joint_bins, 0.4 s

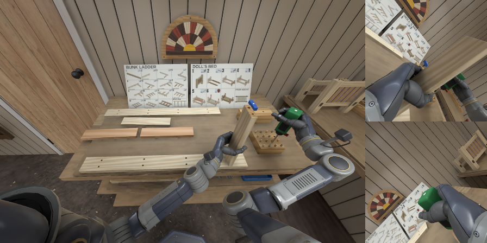R joints -15 38 66 95 51 -74 11, 598 -300 1067, 62 78 -3, 78 -61 14, 3, tips 15 26 127, 21 49 117, 5 39 112, -12 43 114, -28 54 106. L joints -6 10 -41 96 -41 -17 134, 477 -161 986, 29 -96 1, -95 -29 -5, 34, tips 15 -24 122, 20 -77 124, 4 -69 124, -12 -73 121, -28 -84 108. Torso joints 553. Base. Head 10 44. Camera 113 14 1419, 71 13 -69, 18 -98 0

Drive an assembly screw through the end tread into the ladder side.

128 128 128 128 128 128 128 0 128 128 128 128 128 128 128 128 128 128 128 128 128 128 128 128 128 128 128 128 128 128 50 128 128 128 128 128 128 128 128 128 128 128 128 129 127 127 128 128 128 128 128 128
